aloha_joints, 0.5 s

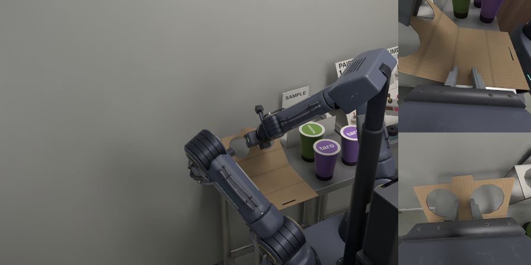R joints -39 34 -7 105 -72 37 91, 538 -30 89, 66 -7 -75, -11 -99 0, 25. L joints 8 36 4 106 39 52 53, 431 64 17, -8 -79 -61, -100 10 0, 32. Torso joints 389. Base. Camera -767 860 1283, 72 -37 -58, -50 -87 -6
[0.132, 0.630, 0.065, 1.858, 0.676, 0.914, 0.918, 0.29, -0.679, 0.594, -0.131, 1.835, -1.265, 0.651, 1.594, 0.23, 0.389, 0.000, 0.000, 0.000]

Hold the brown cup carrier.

[0.127, 0.636, 0.060, 1.860, 0.669, 0.901, 0.921, 0.29, -0.920, 0.579, -0.253, 2.098, -1.860, 0.809, 2.307, 0.36, 0.388, 0.000, 0.000, 0.000]
